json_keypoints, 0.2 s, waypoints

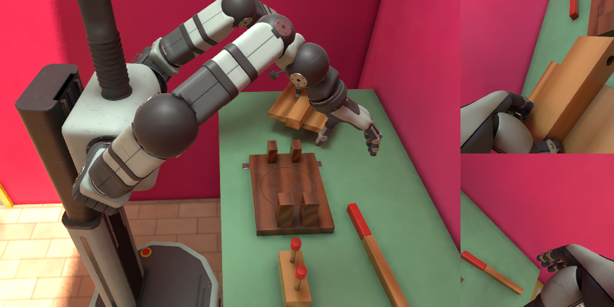R 545 -137 383, 0 0 -100, 100 0 0, 81, tips 13 -10 103, 18 89 104, 3 89 105, -11 90 102. L 541 360 123, 4 12 -99, -90 43 2, 39, tips 14 -16 105, 18 -67 105, 4 -67 105, -10 -67 102. Base. Camera 365 -706 892, -5 72 -70, 100 7 -1
{"right": {"points": [545.4, -137.2, 502.5, 494.8, -137.3, 382.6, 595.4, -137.3, 382.4], "thumb": [12.5, -10.3, 103.3], "index": [17.8, 89.0, 104.3], "middle": [3.3, 89.5, 105.3], "ring": [-10.6, 89.9, 102.2]}, "left": {"points": [536.5, 344.9, 241.8, 514.7, 372.6, 123.3, 567.8, 347.2, 122.3], "thumb": [14.2, -15.7, 104.7], "index": [17.9, -67.1, 105.3], "middle": [3.6, -67.1, 105.5], "ring": [-10.3, -66.8, 102.3]}, "base": [0.0, 0.0, 0.000]}

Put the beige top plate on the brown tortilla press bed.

{"right": {"points": [544.8, -137.8, 502.6, 494.2, -137.8, 382.7, 594.8, -137.8, 382.5]}, "left": {"points": [534.5, 328.9, 258.9, 523.9, 354.5, 140.1, 559.7, 328.9, 139.6], "thumb": [14.6, -49.9, 91.7], "index": [16.9, -47.0, 101.1], "middle": [3.5, -55.5, 103.1], "ring": [-9.9, -60.9, 101.4]}, "base": [0.0, -0.2, 0.000]}
